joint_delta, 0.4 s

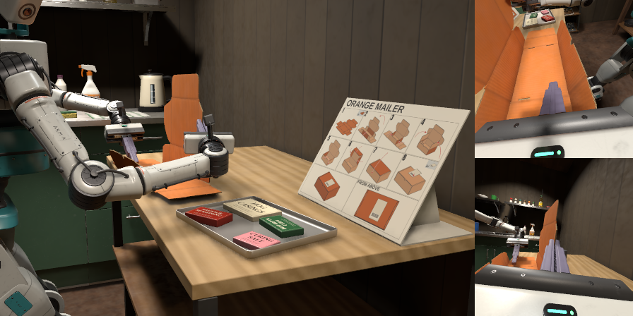R joints 19 40 -10 82 143 -66 -86, 535 -204 1004, 34 91 23, 94 -34 -4, 2. L joints 66 55 -83 100 125 -51 -72, 434 84 855, -6 -80 -59, -100 7 0, 0. Torso joints 321. Base. Camera -113 -1413 1169, 53 83 -19, 84 -54 0

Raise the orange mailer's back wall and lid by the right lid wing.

R520518472510480572604528 L623468438547376494816518 B500500500
